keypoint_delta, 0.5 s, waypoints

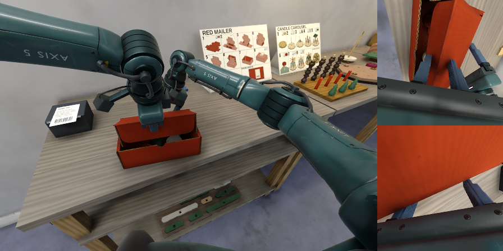R -105 352 475, -42 90 -10, -87 -43 -23, 85. L -96 270 341, -11 91 40, -23 -42 88, 33. Base. Camera 408, 0 64 77, 100 0 0

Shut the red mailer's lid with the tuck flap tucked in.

R500500500499500499500499498 L505527477495477529497496520 B500500500
